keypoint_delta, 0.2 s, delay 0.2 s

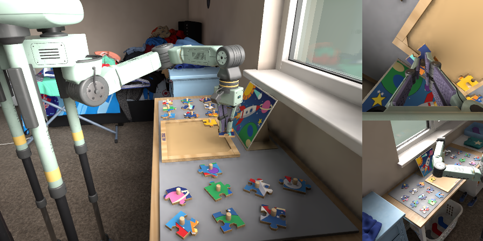R 152 367 761, 0 100 0, -71 0 70, 9. Base. Camera 452, -1 41 91, 100 3 0

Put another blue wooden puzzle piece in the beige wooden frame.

R476503606497501506499500495 B500500500
